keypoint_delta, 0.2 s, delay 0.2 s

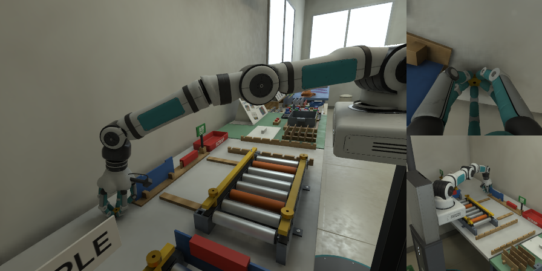R -307 403 535, -21 98 -1, -86 -19 -47, 22, tips 0 -17 146, 17 -5 147, 12 16 147, -11 16 146, -17 -6 146. Base. Camera 421, -2 31 95, 100 8 0

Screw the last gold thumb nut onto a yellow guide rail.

R524490481494498495520505509t500513493i481505489m488484489r511486490l518507489 B500500500
